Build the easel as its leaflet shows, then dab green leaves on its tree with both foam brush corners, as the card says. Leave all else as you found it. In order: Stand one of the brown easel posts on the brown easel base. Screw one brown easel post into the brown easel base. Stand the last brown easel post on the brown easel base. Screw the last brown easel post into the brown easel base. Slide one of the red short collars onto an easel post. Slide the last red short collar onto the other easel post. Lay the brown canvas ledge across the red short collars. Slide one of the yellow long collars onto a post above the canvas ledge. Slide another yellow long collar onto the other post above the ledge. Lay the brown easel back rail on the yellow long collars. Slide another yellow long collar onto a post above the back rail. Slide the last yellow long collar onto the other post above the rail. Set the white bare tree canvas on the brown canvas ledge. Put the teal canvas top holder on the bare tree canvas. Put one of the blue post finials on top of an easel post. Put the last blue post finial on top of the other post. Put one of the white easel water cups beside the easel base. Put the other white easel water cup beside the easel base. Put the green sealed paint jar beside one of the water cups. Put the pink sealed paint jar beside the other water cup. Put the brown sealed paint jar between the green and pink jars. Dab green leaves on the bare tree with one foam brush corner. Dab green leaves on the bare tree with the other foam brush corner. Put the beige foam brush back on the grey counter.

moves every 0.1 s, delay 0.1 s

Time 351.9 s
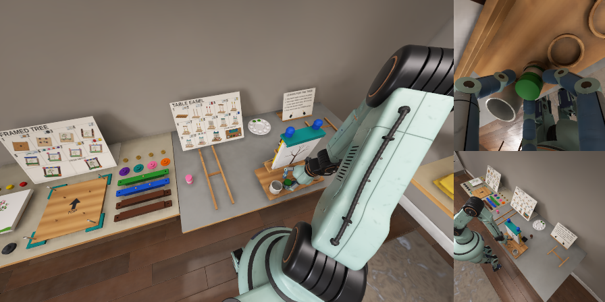C553 R581677337473595513551525418044t500470646i526515646m474515647e582534312 E483553

R512476497
R512473496
R503472495
R491471492
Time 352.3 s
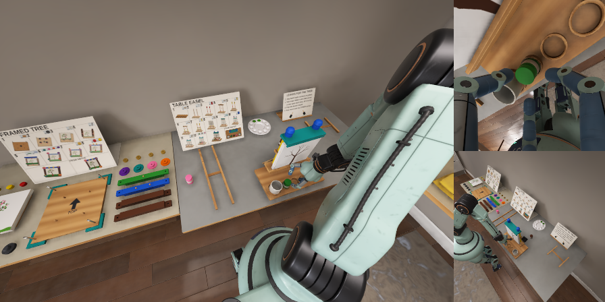C553 R586666336473595513551526418048t500468646i528516647m472516647e581527305 E483553

R478466489499499500500
R467460486
R459459486500499500500
R453462487500497500500
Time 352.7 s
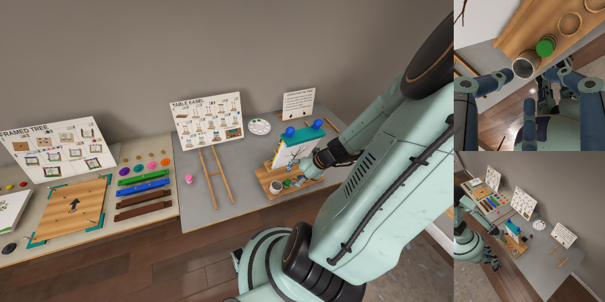C553 R575650330473596513551525418048t500468646i528516647m472516647e569515291 E483553

R447467491499492499500
R442474495498487498500
R440486500498482498500
R438497505499479498500
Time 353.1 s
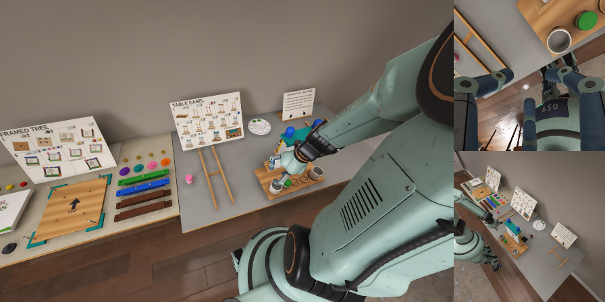C553 R551637327475597508564522426048t500468646i528516647m472516647e553507273 E483553

R437506510499478497500
R438513513500477497500
R440520515500476497500
R441524516500476497500
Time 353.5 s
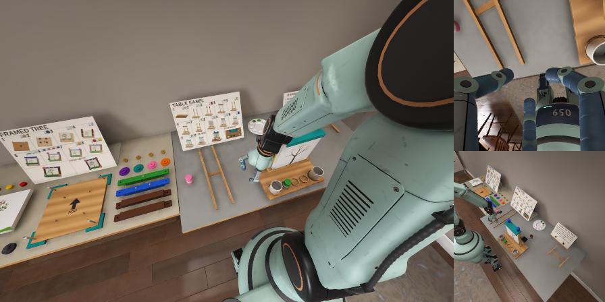C553 R524641330481598499586516452048t500468646i528516647m472516647e546509278 E483553

R442527517501475497500
R443529517502474497500
R442529515502473496500
R442528512502473497500
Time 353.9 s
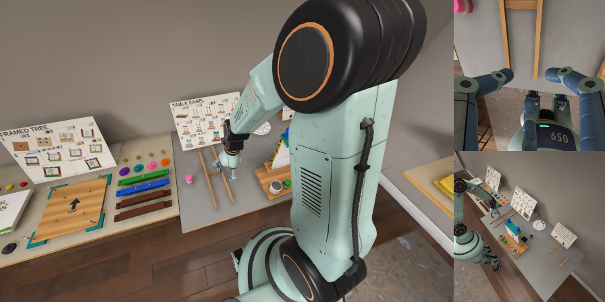C553 R499652337489599494599510488048t500468646i528516647m472516647e531518295 E483553

R440527509503474498500
R440526508503476498500
R440526508504478498500
R441526508504479499500
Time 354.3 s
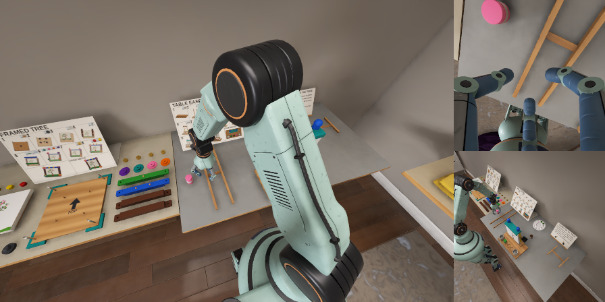C553 R473663341497600495596504526048t500468646i528516647m472516647e513530304 E483553

R447525508503482499500
R454523506502485499500
R468519504502489500500
R481515503502492501500
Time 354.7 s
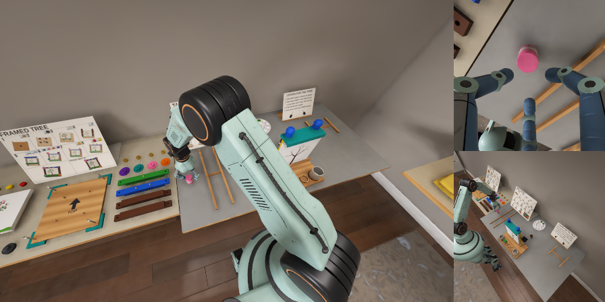C553 R452673344501600498587500549048t500468646i528516647m472516647e497545307 E483553

R491509501
hold
R499501500
hold
R500501501
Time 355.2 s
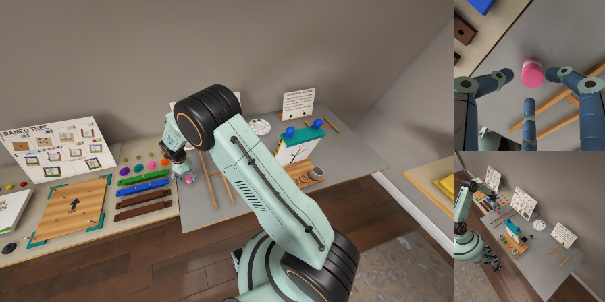C553 R448676344500600500585500553048t500468646i528516647m472516647e493549307 E483553

R500506503
R501512504
R501515503
R500515501
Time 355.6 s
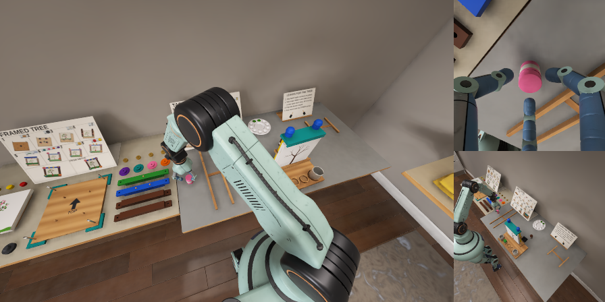C553 R448679345500600500585500553048t500468646i528516647m472516647e492551309 E483553

R500509500
R500503500
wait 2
Rt500505500i496498500m504497500
hold
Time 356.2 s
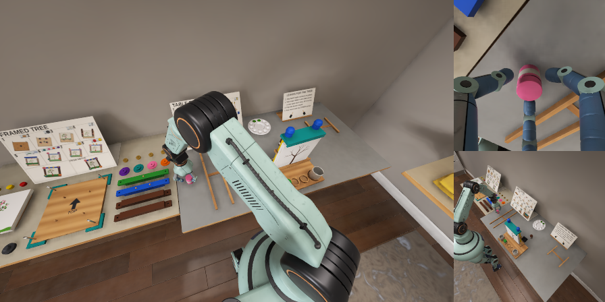C553 R448683346500600500585500553048t500468646i528516647m472516647e491554310 E483553

Ri496498500m504497500
Rt500505500i496498500m504497500
Ri496498500m505498500
Rt500504500i496498500m505498500
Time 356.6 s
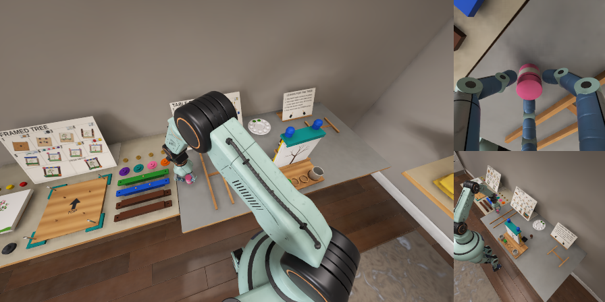C553 R448683346500600500585500553038t500474646i524514647m476513647e491554310 E483553

Rt500505500i496498500m505497500
Rt500499500i496498500m500499500
Rt500502499i497498499m504497498
Rt500506498i493496497m509495496
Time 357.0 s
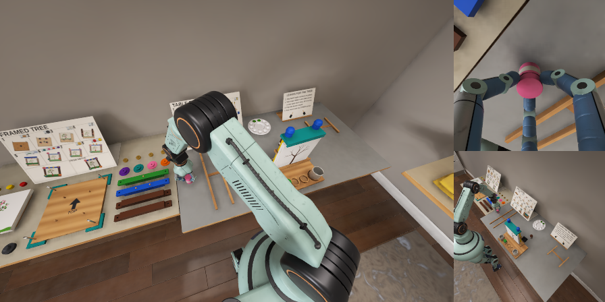C553 R448683346500600500585500553032t500477647i521512647m479512647e491554310 E483553

R500499500t500507497i493496496
R500493500
R500486500
R500483500
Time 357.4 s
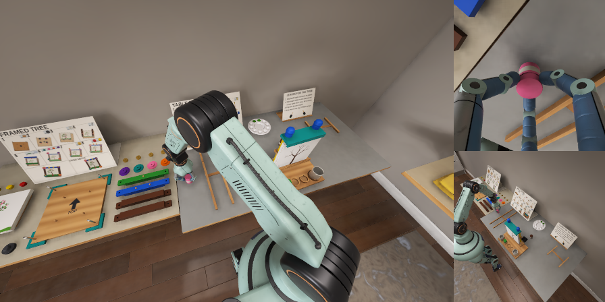C553 R449681346500600500585500553030t500477646i520512646m480512647e492553309 E483553

R500484500t500505498
R500491500
R500497500
hold
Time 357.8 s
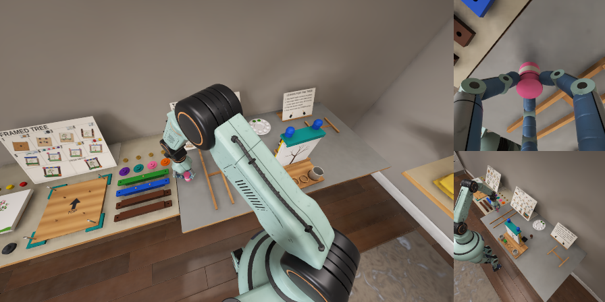C553 R448676346500600500585500553030t500477646i520512646m480512647e493549308 E483553

hold
R506494497500504500500
R515488493500510500500
R529484488500515500500
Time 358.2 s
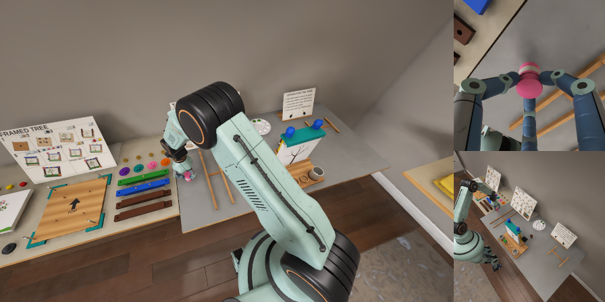C553 R451674345500600500587500549030t500477646i520511646m480512647e494548307 E483553

R541482483500519500500
R551480480500523499500t500506498i493496497m509494496
R557480480500525499500
R560481481499527499500t500507498i491495497
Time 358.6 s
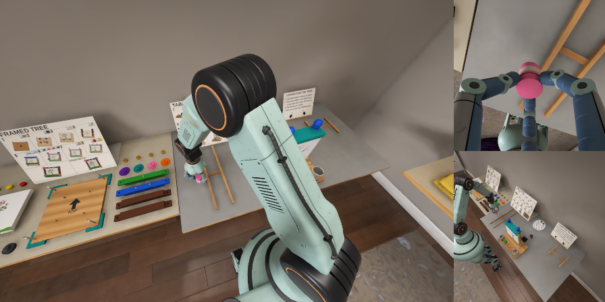C553 R470666337500600500598500520030t500477646i520511646m480512647e505535303 E483553

R562482482499528499500t500508497i490495496m511493495
R561483484499528499500
R562483485499528499500
R563484486499529499500
